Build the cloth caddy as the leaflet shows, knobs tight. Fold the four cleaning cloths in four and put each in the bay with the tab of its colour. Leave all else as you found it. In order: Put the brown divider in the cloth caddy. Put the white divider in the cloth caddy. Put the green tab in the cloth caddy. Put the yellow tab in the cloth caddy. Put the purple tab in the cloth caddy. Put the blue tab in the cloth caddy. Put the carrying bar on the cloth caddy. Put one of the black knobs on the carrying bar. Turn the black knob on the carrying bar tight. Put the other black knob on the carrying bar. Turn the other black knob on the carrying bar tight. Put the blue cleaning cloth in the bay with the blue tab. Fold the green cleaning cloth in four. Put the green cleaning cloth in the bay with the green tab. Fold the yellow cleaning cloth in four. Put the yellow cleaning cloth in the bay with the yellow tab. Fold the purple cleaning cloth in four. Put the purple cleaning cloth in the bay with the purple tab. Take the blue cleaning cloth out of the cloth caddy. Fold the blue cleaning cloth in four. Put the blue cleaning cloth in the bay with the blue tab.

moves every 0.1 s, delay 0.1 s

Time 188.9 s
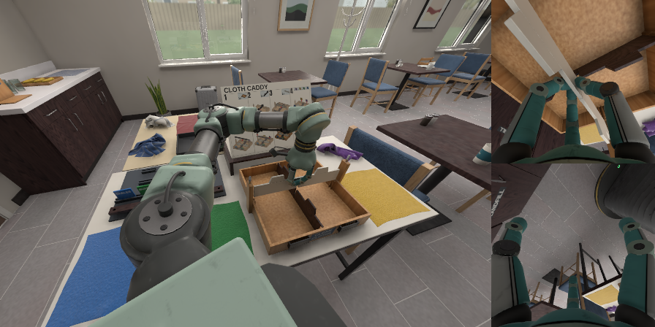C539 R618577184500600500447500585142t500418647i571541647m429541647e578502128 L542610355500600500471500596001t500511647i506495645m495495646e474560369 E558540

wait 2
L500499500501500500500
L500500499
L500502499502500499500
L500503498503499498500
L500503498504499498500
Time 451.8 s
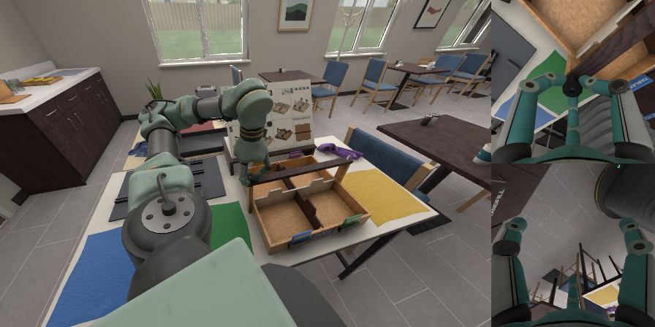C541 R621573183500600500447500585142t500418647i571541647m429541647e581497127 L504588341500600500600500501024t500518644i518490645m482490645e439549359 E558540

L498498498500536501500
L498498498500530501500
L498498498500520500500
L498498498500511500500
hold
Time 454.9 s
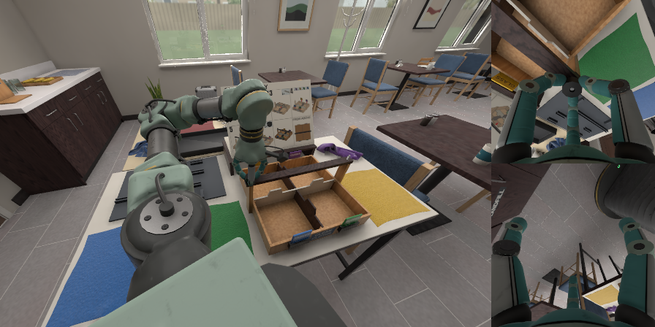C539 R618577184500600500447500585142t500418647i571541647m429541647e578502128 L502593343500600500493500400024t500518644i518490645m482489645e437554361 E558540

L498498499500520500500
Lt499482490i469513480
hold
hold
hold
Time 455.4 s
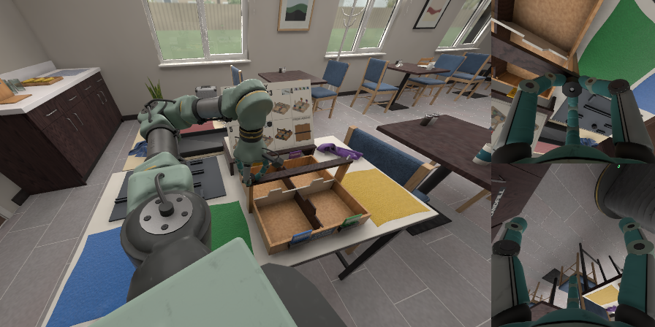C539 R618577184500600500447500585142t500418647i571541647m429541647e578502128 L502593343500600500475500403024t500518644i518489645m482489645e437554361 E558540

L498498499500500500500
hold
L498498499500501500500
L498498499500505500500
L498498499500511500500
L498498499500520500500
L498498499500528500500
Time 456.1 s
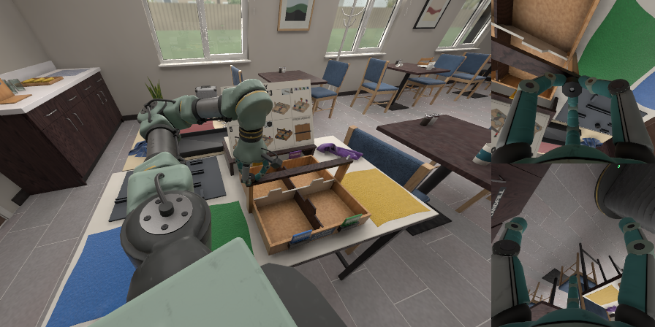C539 R618577184500600500447500585142t500418647i571541647m429541647e578502128 L501593343500600500469500405024t500518644i518489645m482489645e436554361 E558540

L498498499500534500500
L498498499500536500500
L498498499500532500500
L498498499500526500500
L499498499500517501500
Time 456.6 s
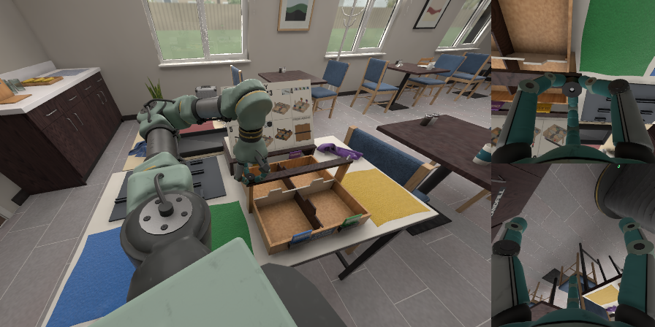C539 R618577184500600500447500585142t500418647i571541647m429541647e578502128 L501593343500600500431500427024t500518644i518489645m482489645e436554361 E558540

hold
hold
L499498499500502500500t499483490m534514476
hold
hold
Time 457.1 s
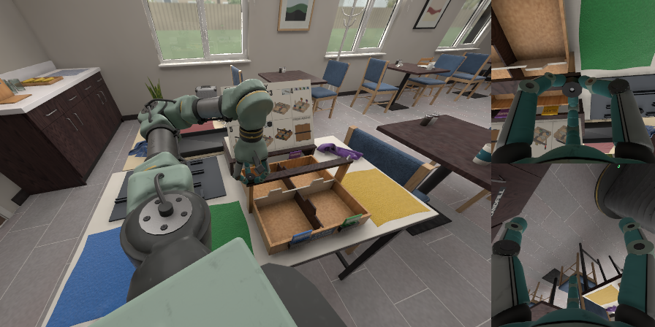C541 R621573183500600500447500585142t500418647i571541647m429541647e581497127 L504588341500600500426500433024t500518644i518489645m482489645e439549359 E558540

Lt499483490m535515475
Lt499487493i476511486m527513483
L499497499t500495498i491504497m510504496
Lt500501500i501500500m500499500
Lt500502500i502499500m499499500
Lt500503500i502499500m498499500
L499498499t500503500i502498500m498498500
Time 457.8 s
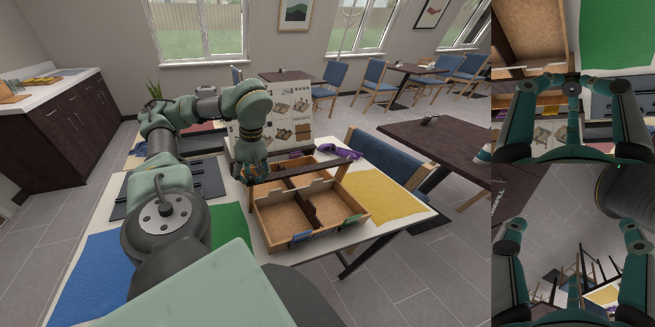C539 R618577184500600500447500585142t500418647i571541647m429541647e578502129 L501593343500600500425500434030t500520644i521488646m479488646e437554361 E558540

hold
Lt500502500i502499500m498499500
Lt500504501i503499500m497499500
Lt500505502i503499501
Lt500505502i503499501m498499501
L499499500
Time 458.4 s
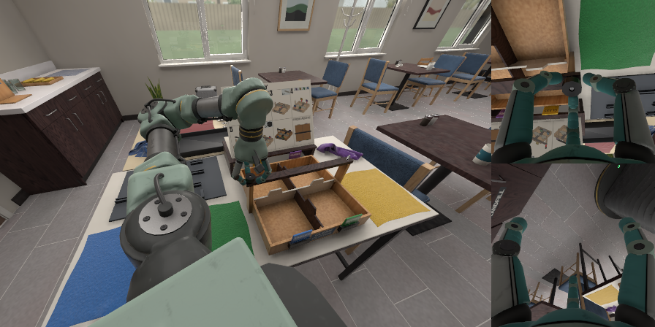C539 R618577184500600500447500585142t500418647i571541647m429541647e578502129 L501593343500600500425500434039t500527645i524486646m475486646e437553361 E558540

L499500500t500502500
Lt500502501
hold
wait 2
L500499499500489500500m499500500
L500499499500477500500
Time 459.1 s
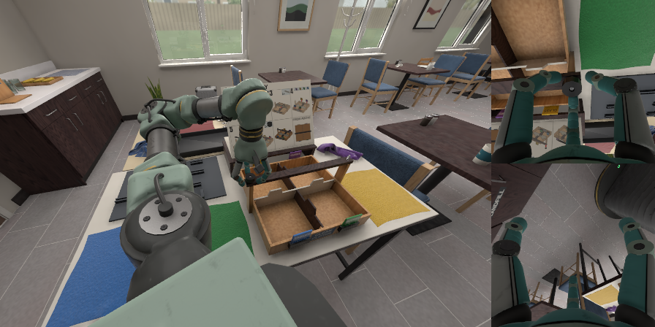C539 R618577184500600500447500585142t500418647i571541647m429541647e578502129 L501593343500600500426500433043t500530647i525485647m474486647e437554361 E558540

L500499499500459500500
L500498499500445500500
L500498499500435500500
L500498499500430500500
L500499499501428500500
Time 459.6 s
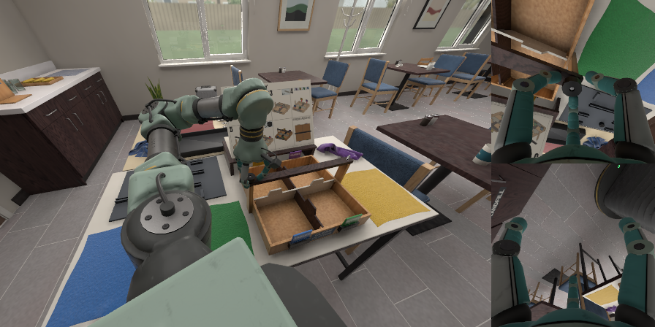C539 R618577184500600500447500585142t500418647i571541647m429541647e578502129 L502593343500600500483500401044t500530647i525485647m474485647e437554362 E558540

L500499500501428500500
L500499500501427500500
L500499500500427500500
L500499500500427500500
L500499500500427500500
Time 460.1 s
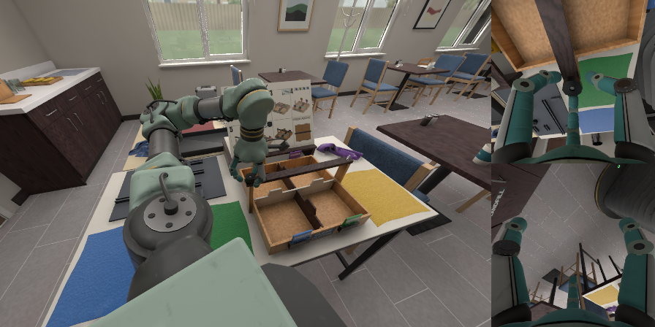C539 R618577184500600500447500585142t500418647i571541647m429541647e578502129 L502593343500600500570500428044t500530647i525485647m474485647e438555362 E558540

L499499500501427500500
L499499500501427500500
L499499500501427500500
L499499500500428500500
L499499500500428500500
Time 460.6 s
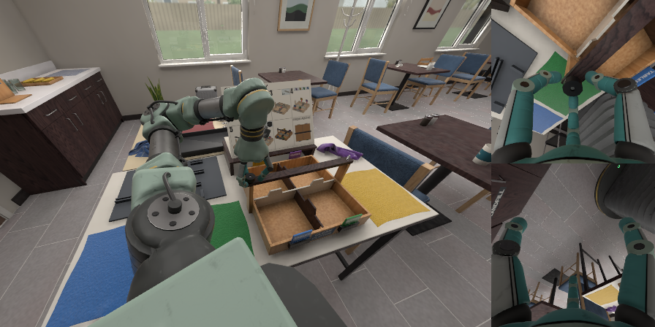C539 R618577184500600500447500585142t500418647i571541647m429541647e578502129 L502593344500600500599500514044t500530647i525485647m474485647e438555362 E558540

L499499500500427500500
L498499500501427500500
L498499500501427500500
L498499499501427500500
L498499499500427500500
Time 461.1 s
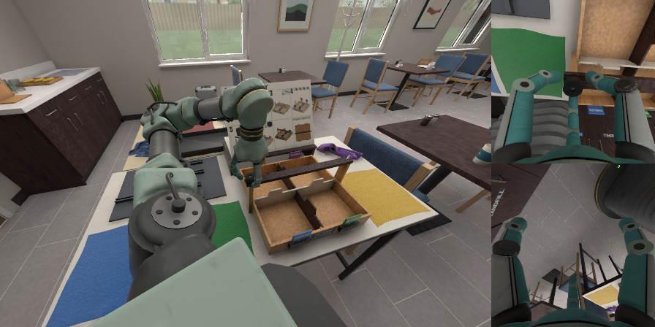C539 R618577184500600500447500585142t500418647i571541647m429541647e578502129 L502593344500600500547500588044t500530647i525485647m474485647e438556362 E558540

L498499499500427500500e500500501
L498499499500427500500
L498499499500427500500
L499499499500427500500
L499499498500427500500
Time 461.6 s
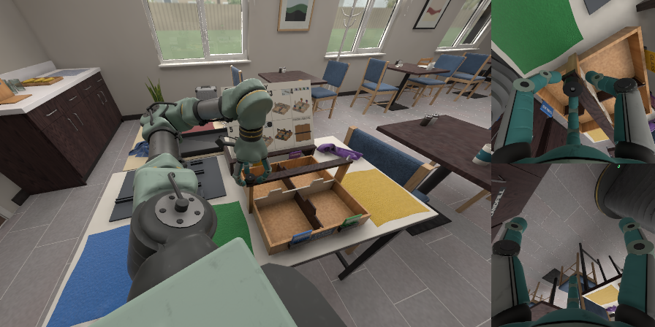C539 R618578184500600500447500585142t500418647i571541647m429541647e578502129 L501593344500600500456500590044t500530647i525485647m474485647e437556362 E558540

L499499498500427500500
L499499498500427500500
L499499498500429500500
L499499499500438500500e502501501
L499499499500450500500
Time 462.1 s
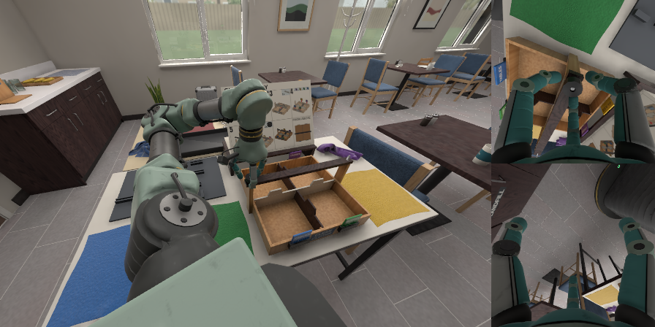C539 R618578184500600500447500585142t500418647i571541647m429541647e578502129 L501593343500600500402500519044t500530647i525485647m474485647e438557362 E558540

L499499499500467500500
hold
hold
hold
hold
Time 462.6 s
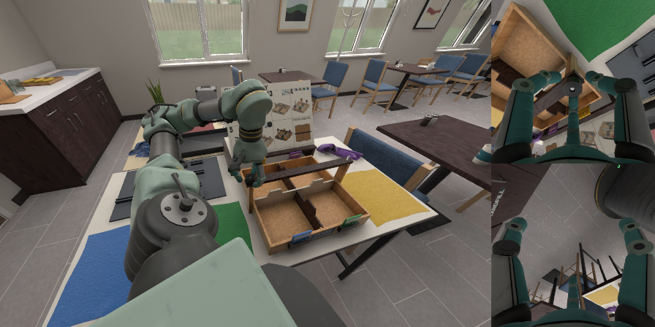C539 R618578184500600500447500585142t500418647i571541647m429541647e578502129 L501593343500600500400500490044t500530647i525485647m474485647e438557362 E558540

hold
Lt500495500i496502500m505502500
Lt500495498i495503498m506503498
Lt500486495i484509493m517509493
Lt500497499i497502499m504502499
Lt500491497i488507495m513507494
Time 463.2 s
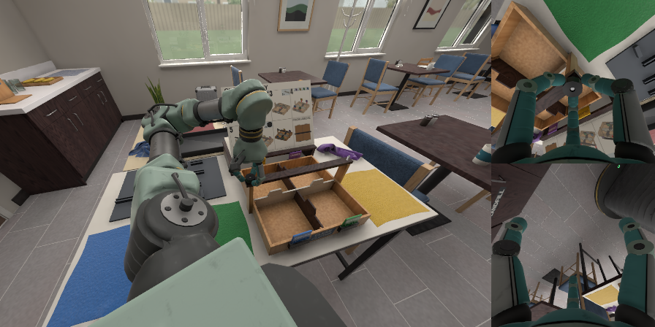C539 R618578184500600500447500585142t500418647i571541647m429541647e578502129 L502593343500600500400500490028t500521644i519489644m480489645e438557362 E558540

Lt500491496i486508493m516509492
Lt500492497i488507494m514508493
Lt500486493i480511488m522512487
Lt500479489i472516481m530517480
Lt500479488i471516480m530517479
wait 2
L498498499500507500500i472517480m529518479
L498498499500516500500
L498498499500528500500
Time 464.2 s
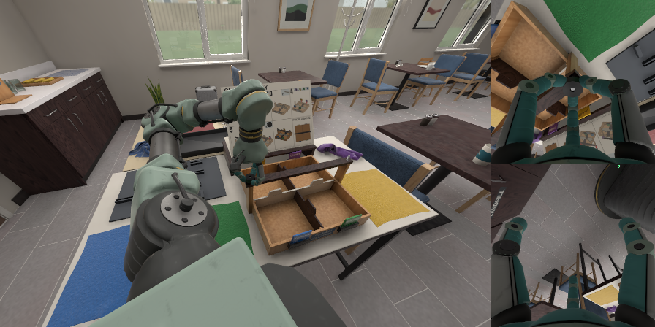C539 R618578184500600500447500585142t500418647i571541647m429541647e578502128 L501593343500600500400500493024t500519644i517489644m482489645e437557362 E558540

L498498500500538500500
L498498500500545500500
L498498500500549500500
L498499500500551500500
L499499500500550500500
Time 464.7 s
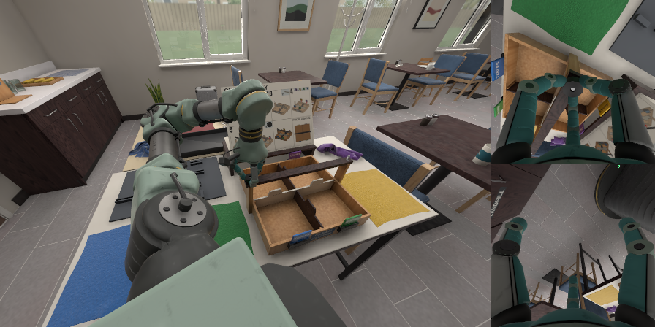C539 R618578184500600500447500585142t500418647i571541647m429541647e578502128 L501593343500600500407500536024t500519644i517489644m482489645e437557362 E558540

L499499500500544500500
L499499500500535500500
L499498500500523500500
L499498500500513500500
hold
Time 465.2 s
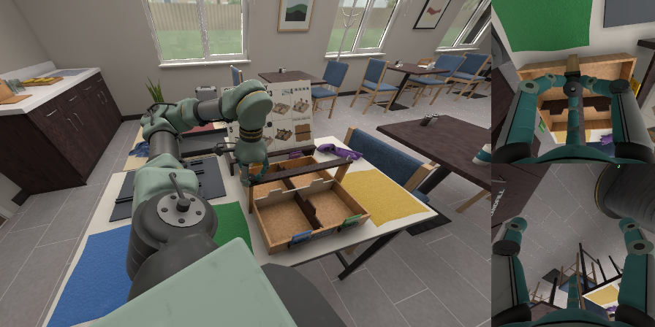C539 R618578184500600500447500585142t500418647i571541647m429541647e578502129 L501594344500600500439500579024t500519644i517489644m481490645e437556362 E558540

hold
Li473518481m530516479
hold
L499499500500501500500
L498499499500506500500
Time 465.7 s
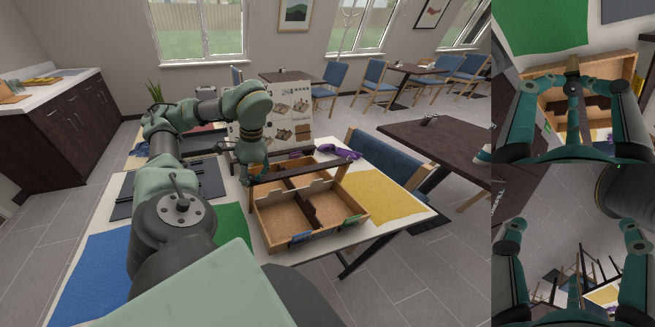C539 R618578184500600500447500585142t500418647i571541647m429541647e578502129 L501593344500600500442500581024t500519644i517490644m482489645e437556362 E558540

L498499499500513500500
L499499500500523500500
L499499500500532500500
L499499500500538500500
L499499500500540499500
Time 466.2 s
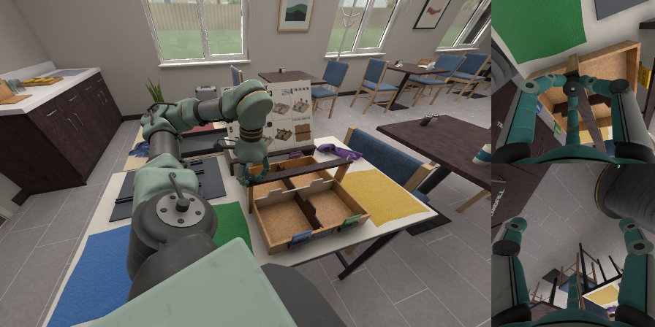C539 R618578184500600500447500585142t500418647i571541647m429541647e578502129 L501594344500600500462500593024t500519644i517490644m482489645e437556362 E558540

L499499500500541499500
L499499500500541499500
L499499500500536500500
L499499500500529500500
L499499499500519500500
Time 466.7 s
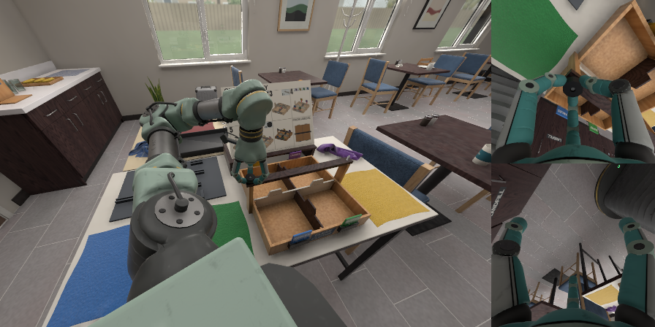C539 R618578184500600500447500585142t500418647i571541647m429541647e578502129 L502594344500600500509500600024t500519644i517490644m482489645e437556362 E558540

hold
hold
hold
hold
hold
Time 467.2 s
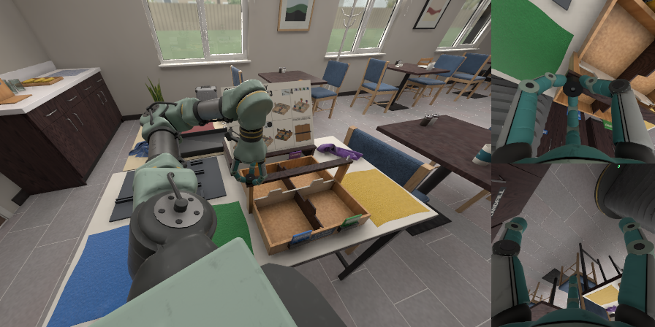C539 R618578184500600500447500585142t500418647i571541647m429541647e578502129 L502594344500600500525500597024t500519644i517490644m482489645e437556362 E558540

L499498500500506500500
L499498499500513500500
L500499499500524500500
L500499499500532500500
L500499499500538500500
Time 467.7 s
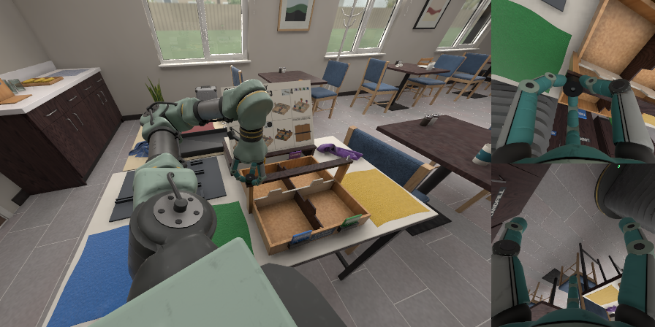C539 R618578184500600500447500585142t500418647i571541647m429541647e578502129 L502594344500600500542500591024t500519644i517490644m482489645e437556362 E558540

L500499499500540500500i473518480m529518479
L500499499500541500500
L500499499500541499500
L500499499500536499500
L500499499500529499500
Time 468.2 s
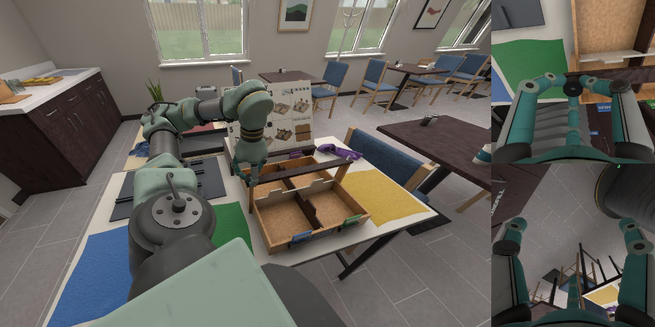C539 R618578184500600500447500585142t500418647i571541647m429541647e579502129 L502594344500600500582500558024t500519644i517490644m481490645e437556362 E558540

L500499499500519500500
hold
Lm531515479
hold
hold
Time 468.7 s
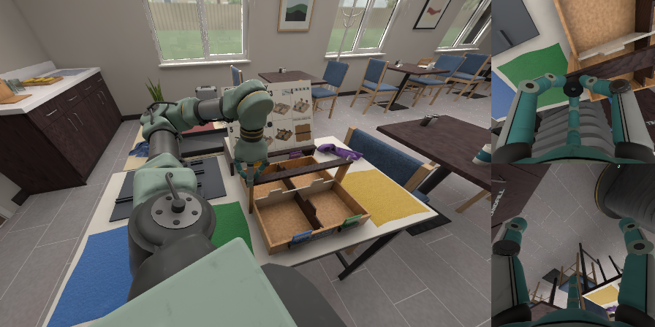C541 R621573183500600500447500585142t500418647i571541647m429541647e582497127 L504589342500600500590500544024t500519644i517489644m481491645e440551360 E558540

hold
L500498498500504500500
L500498498500507500500i474520480
L500499498500513500500
L500499498500517500500
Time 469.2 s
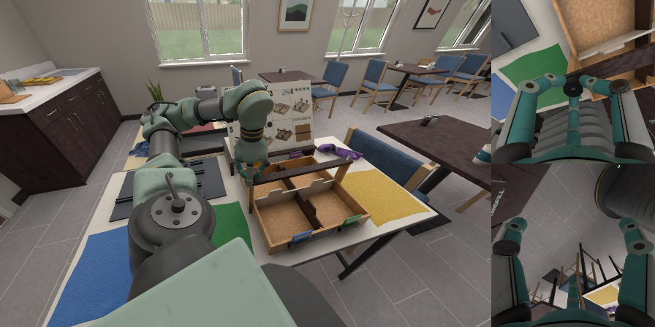C541 R621573183500600500447500585142t500418647i571541647m429541647e582497127 L504589342500600500592500540024t500519644i517489644m481491645e440551360 E558540

L500499498500520500500
L500498498500521500500
L500498498500519500500m532513479
L500499498500516500500
hold
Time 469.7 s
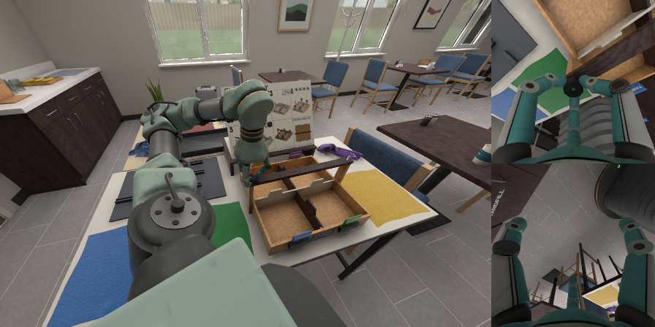C541 R621573183500600500447500585142t500418647i571541647m429541647e582497127 L504589342500600500599500516024t500519644i516489644m480491645e440551360 E558540

L500499498500506500500
hold
Lt500480489i475521480m533512479
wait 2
L500498497500504500500m534511478
L500498497500508500500
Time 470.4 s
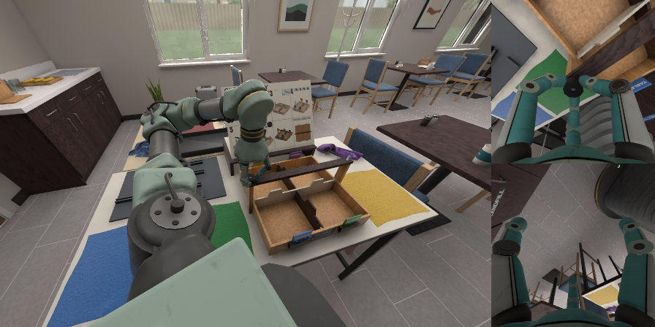C541 R621573183500600500447500584142t500418647i571541647m429541647e582497127 L504589342500600500599500511024t500519644i516490644m480491645e440551360 E558540

L500499497500513500500
L500499497500518500500
L500499497500521500500
L499498497500522500500
L499498497500520500500i476521480m535510478
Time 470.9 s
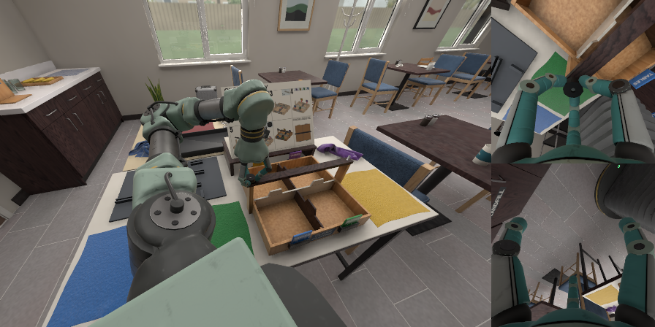C541 R621573183500600500447500585142t500418647i571541647m429541647e582497127 L504589342500600500600500493024t500519644i516490644m480492645e440551359 E558540

L499498497500516500500
L499498497500511500500
Lt499480489m536508478
hold
hold
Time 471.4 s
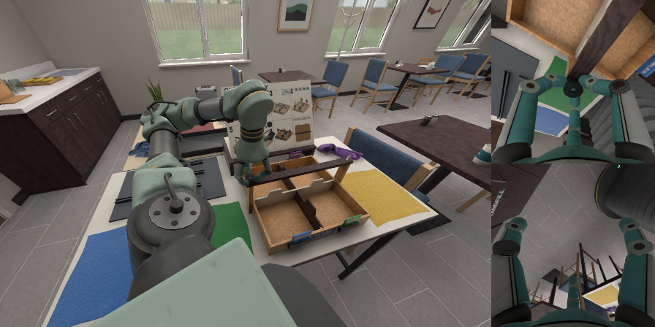C541 R621573183500600500447500585142t500418647i571541647m429541647e581497127 L504589342500600500597500477023t500519644i516490644m480492645e440551359 E558540

hold
L499499497500504500500t499480489i477521481m537507478
L499499497500506500500
L499499497500511500500
L499498497500514500500
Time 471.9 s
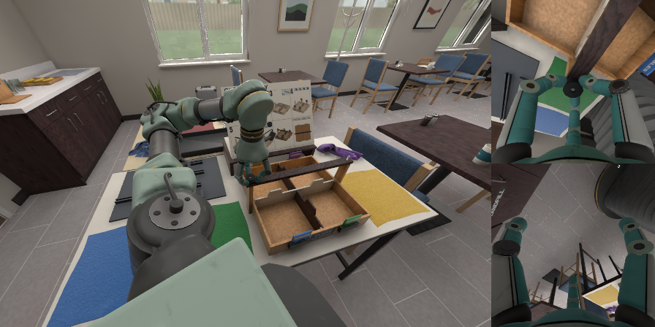C541 R621573183500600500447500585142t500418647i571541647m429541647e581497127 L504589342500600500596500473023t500518644i516490644m480492645e440551359 E558540

L498498497500516500500t499480489i477522480m537506477
L498498497500517500500
L498499497500516500500
L498499497500513500500t499480489m538505477
L498499497500509500500
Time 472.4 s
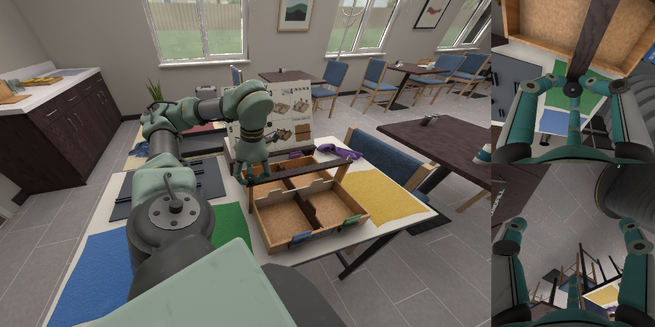C541 R621573183500600500447500585142t500418647i571541647m429541647e581497127 L504589342500600500590500457023t500518644i516490644m480492645e439551359 E558540

hold
Lt499481489m538504477
hold
hold
L498498498500504500500t499481489i478523480m539503476
L498498498500507500500t499481489
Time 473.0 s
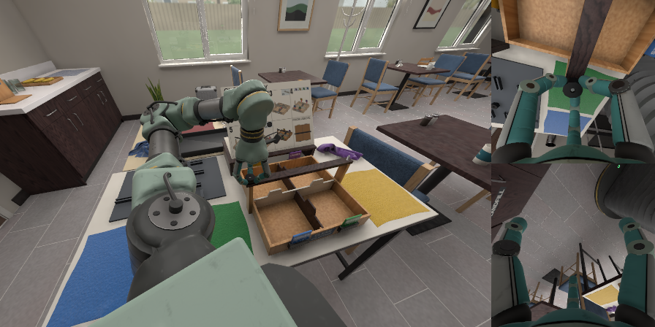C541 R621573183500600500447500585142t500418647i571541647m429541647e581497127 L504589342500600500588500453023t500518643i516490644m480492645e439550359 E558540

L498498498500510500500t499481489
L498499497500513500500t499481490m539502477
L498499497499515500500t499481490
L497499497499516500500t499481489i478523480
L497499498499514501500t499481490
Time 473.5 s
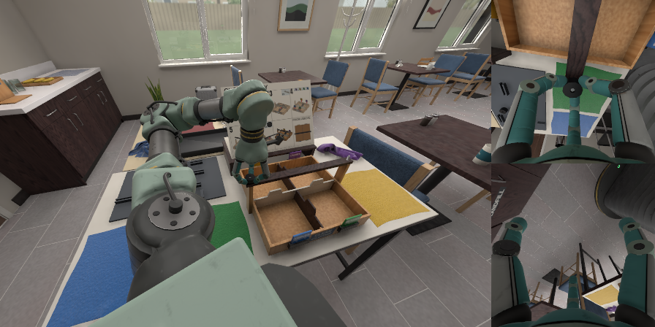C541 R621573183500600500447500585142t500418647i571541647m429541647e581497127 L504589342500600500581500441023t500518644i516490644m480492645e439550359 E558540

L497498498500512501500t498481489
Lt498481489
L497499498500506500500t498481489i478524480m540501476
L497499498t498481490
Lt498481490
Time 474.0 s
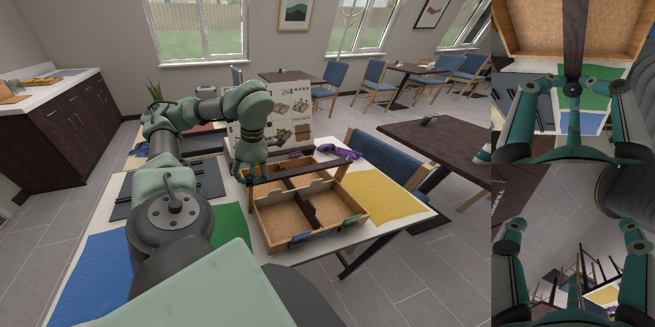C539 R618578184500600500447500585142t500418647i571541647m429541647e578502128 L502594343500600500575500434023t500519644i516490644m480492645e437555362 E558540

Lt498481489
Lt498481490i476525479m538501477
Lt498481489
L499499500500503500500t498481490m537501478
L499499500500506500500t498481490
L499499500500511500500t498481490
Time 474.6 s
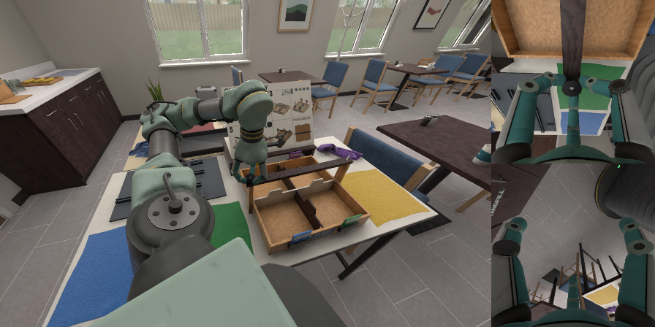C539 R618578184500600500447500585142t500418647i571541647m429541647e578502129 L502594343500600500574500433023t500519644i518490644m483491644e437555362 E558540

L499499500500514500500t498481490m537500478
L499499500500517500500t498481490
L499499500500517500500t498481490i476525479
L500499500500516500500t498481490i476526479
L500499500500513500500t498481490i477527479m537499478
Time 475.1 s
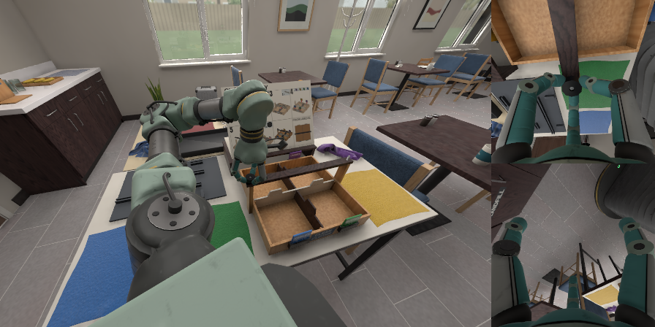C539 R618578184500600500447500585142t500418647i571541647m429541647e579502129 L502594343500600500562500422023t500518644i518488644m483492644e437555362 E558540

L500499500500510500500t498481490i477528479
Lt498482490
Lt498482490i478530479
Lt498482490i478530478
Lt498481490m537497478
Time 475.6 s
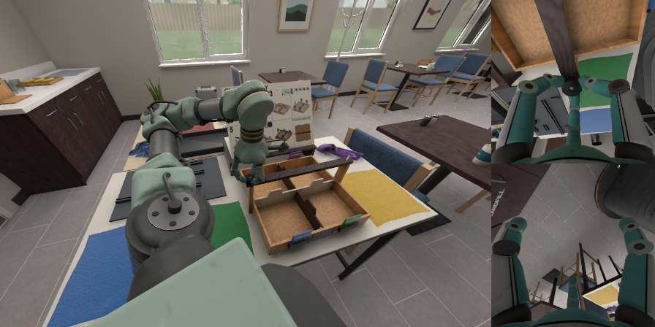C539 R618578185500600500447500585142t500418647i571541647m429541647e579502129 L502594343500600500555500417023t500518644i517487644m482493644e438555362 E558540

Lt498481490i479531478
Lt498481490
L500499500500505500500t498481490
L500499500500508500500t498481490i479532478
L500499500500513500500t498481490
L500499500500517499500t498481489
L500499499500521499500t498481489i480533477
